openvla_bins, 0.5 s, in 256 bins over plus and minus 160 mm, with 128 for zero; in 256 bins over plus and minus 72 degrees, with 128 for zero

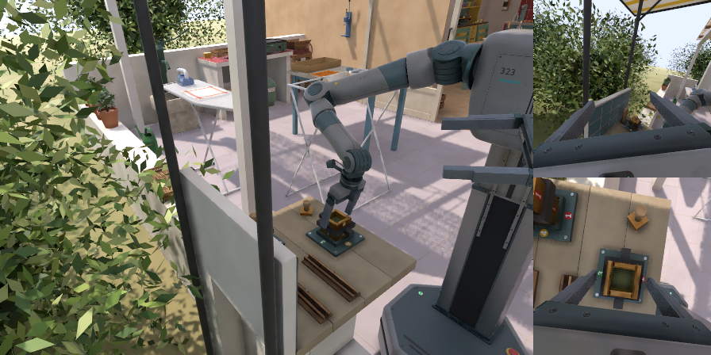R 252 144 1180, -11 75 65, 80 -32 50, 116. L 344 -59 615, -91 -5 41, 32 -71 63, 128. Camera 1583, -4 -87 -49

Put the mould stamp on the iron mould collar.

96 89 171 127 98 114 232 128 128 128 128 128 128 255
